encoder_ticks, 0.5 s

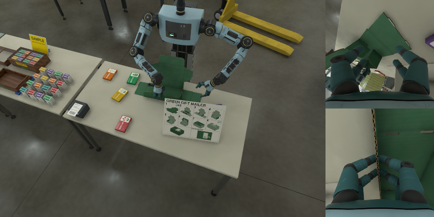R joints 45 20 -67 82 48 -88 -123, 462 -66 852, 0 0 -100, -100 4 0, 0, tips 19 -10 126, 19 3 125, -19 5 125, -19 -8 127. L joints 5 78 -36 110 105 -51 -126, 364 261 898, 5 -59 -81, 71 59 -38, 66, tips 19 41 131, 19 -40 131, -19 -40 131, -19 41 131. Torso joints 793. Base. Camera 1423 316 2190, -52 -20 -83, -29 96 -4
2564,2271,1281,2985,2596,1048,648,0,19,-10,126,19,3,125,-19,5,125,-19,-8,127,2103,2934,1638,3298,3241,1471,618,66,19,41,131,19,-40,131,-19,-40,131,-19,41,131,793,0,0,2048

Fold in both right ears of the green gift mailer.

2549,2267,1276,2986,2591,1050,675,0,18,2,122,19,-14,114,-19,-13,114,-19,15,113,2083,2956,1647,3289,3295,1485,627,49,19,33,131,19,-31,131,-19,-31,131,-19,31,131,793,0,0,2048
